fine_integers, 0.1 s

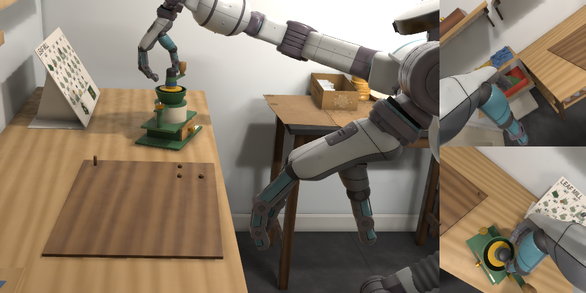R 807 -514 216, -37 -4 -93, 92 10 -37, 46, tips 20 25 153, 34 91 154, 9 92 154. L 545 601 290, 0 0 -100, -100 0 0, 119, tips 21 13 152, 30 -130 154, 6 -130 154. Base. Camera 714 1248 665, -5 -93 -37, -100 4 5
80728,-51418,21609,-19123,-21286,4110,4644,1991,2458,15286,3355,9110,15425,864,9173,15422,54543,60135,29004,-22208,22210,-18,11900,2138,1350,15194,2988,-12957,15360,575,-13009,15448,0,0,0

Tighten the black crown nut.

78996,-49852,21612,-19080,-21244,4127,4603,2116,2468,15293,3372,9151,15418,862,9175,15418,54618,60209,28948,-22209,22208,-2,11900,2138,1350,15194,2988,-12957,15361,575,-13009,15449,6,2,-2
